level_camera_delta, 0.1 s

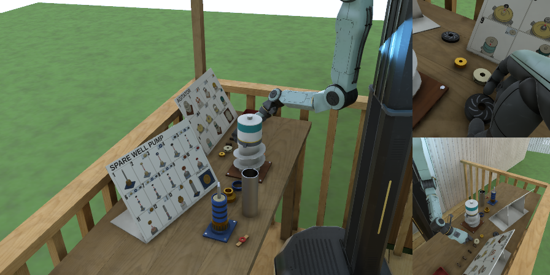R 147 970 1599, -11 92 -37, -96 0 27, 28, tips 22 24 130, 22 89 131, 8 52 83, -13 49 74. Base. Camera 994, -2 50 87, 100 4 0

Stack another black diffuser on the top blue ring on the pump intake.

R500457498500500500485t500506498i501493498m500500498r500500498 B500500500
